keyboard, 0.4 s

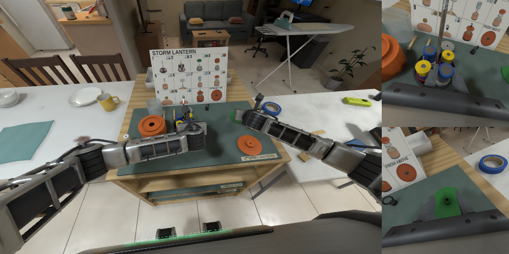R 267 465 476, 13 57 81, 99 0 -16, 49. L -5 452 391, -9 57 82, 99 0 11, 32. Base. Head -6 51. Camera 1326, 0 78 63, 100 0 0

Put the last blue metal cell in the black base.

L> f7 x31
